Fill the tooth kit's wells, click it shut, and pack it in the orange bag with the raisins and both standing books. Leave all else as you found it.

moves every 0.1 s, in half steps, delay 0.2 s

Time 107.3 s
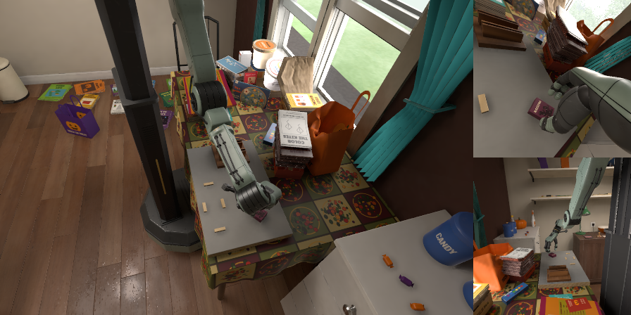C549 R539699362499600500560500580059t520517649i531595650m508595650r487548580e489619410

R497532500
R500530500
R500524500
R500512500
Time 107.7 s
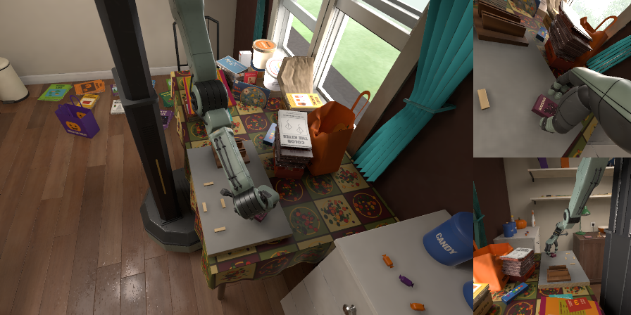C549 R539707363500600500560499580059t520517649i531595650m508595650r487548580e491615406

hold
R500500500
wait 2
Rt500502500i500498500m500499500
Rt500505500i500495500m500495500
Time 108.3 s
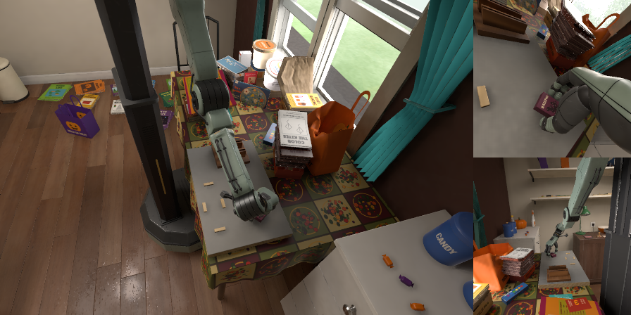C549 R539708362500600500560500580059t520517649i531595650m508595650r487548580e491614405

Rt500505500i500495500
Rt500505500i500494500m500495500
Rt500504500i500494500m500495500
Rt500504500i500494500m500495500
Rt500503500i500494500m500495500
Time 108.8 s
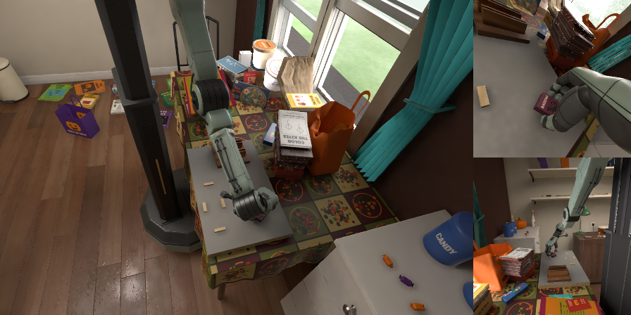C549 R539708362500600500560500580045t520523649i531587650m508588650r487548580e491614405

Rt500499500i500499500m500495500
Rt500505499i499497499m500499499r500500499
Rt500512498i499495499m500497499r500500497
Rt501517497i499493498m500495498r500500496
Rr500500496
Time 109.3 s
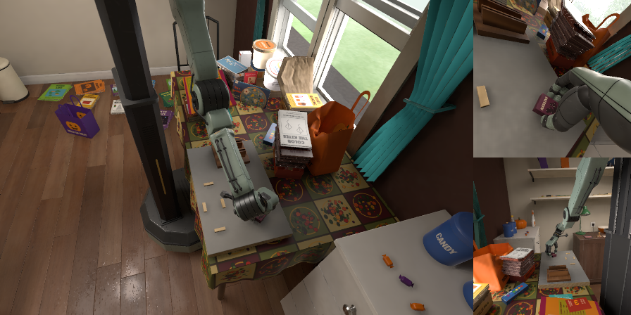C549 R539708362500600500560500580042t520523649i531584650m508585650r487548579e491614405

Rt501516497i499491498m500493498r500500496
Rr500500497
Rr500501497
R500496500t502515497r500501497
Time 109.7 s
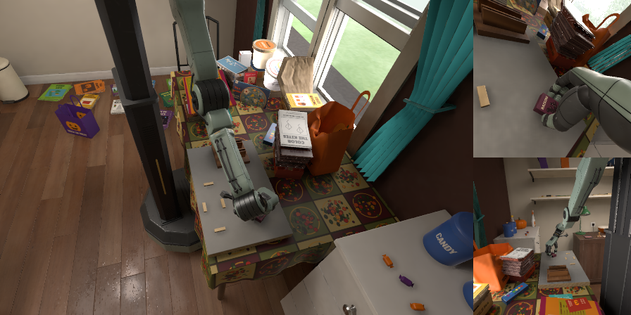C549 R539708362500600500560500580040t519525648i531584650m508585649r487548575e491614405

R500478500
R501458501m499493498r500501497
R504442504
R509432510
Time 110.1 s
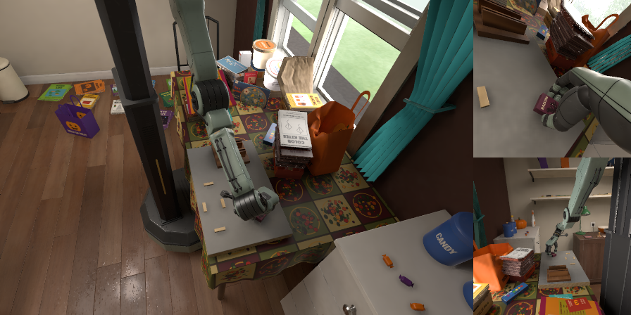C549 R539705362500600500560500580040t520525648i530584650m508585649r487549570e490617408

R525428526502504496500r500502498
R543428539503506495500
R558422553505508493500
R567416558506510492500
